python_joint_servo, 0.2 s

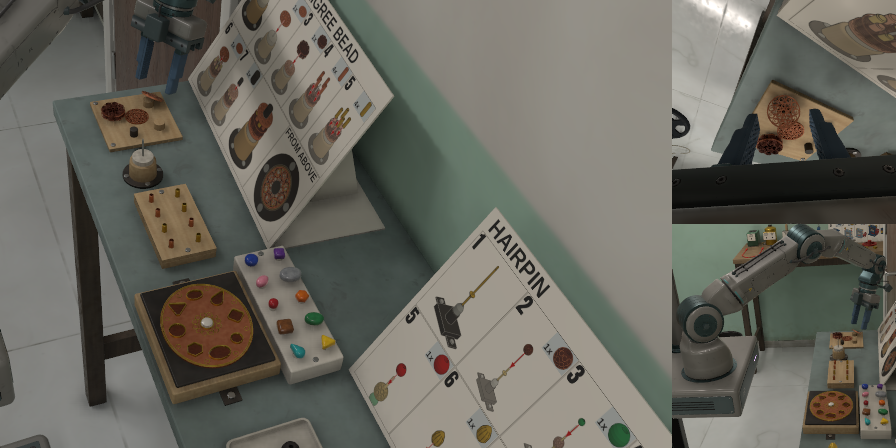R joints -31 62 18 61 -13 77 14, 519 388 51, -26 -16 -95, 54 -84 0, 50. Torso joints 563. Base. Camera 105 -792 984, 41 59 -70, 88 -45 15
arm.servo_j([-0.536, 1.085, 0.314, 1.058, -0.231, 1.341, 0.252])
arm.gripper.move(0.050)
torso.move(0.563)
base.move(0.000, 0.000, 0.000)

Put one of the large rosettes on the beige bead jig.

arm.servo_j([-0.519, 1.095, 0.340, 1.096, -0.260, 1.303, 0.271])
